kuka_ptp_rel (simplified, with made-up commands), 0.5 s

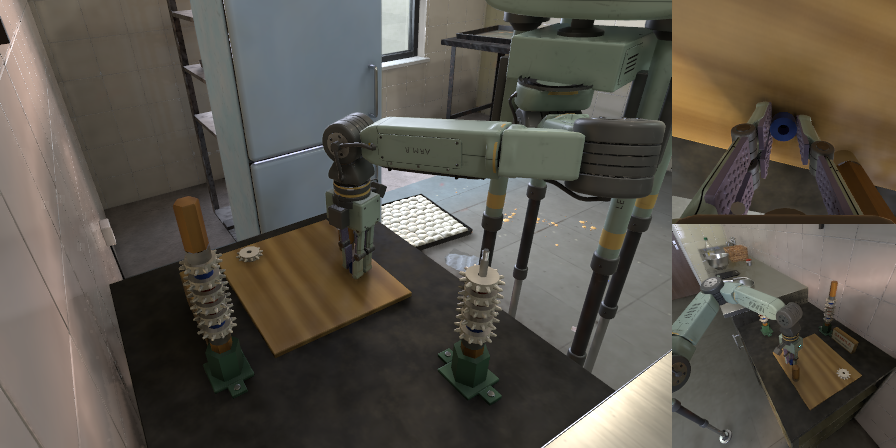R joints -40 105 88 118 75 85 98, 623 -148 30, 0 0 -100, 7 -100 0, 23. Torso joints 586. Base. Camera 1101 343 525, -57 -64 -51, -73 69 -5

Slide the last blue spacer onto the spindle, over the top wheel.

PTP_REL {A1 -1.85, A2 4.04, A3 -7.71, A4 -3.18, A5 -7.14, A6 5.67, A7 2.87}
GRIP(18.8)
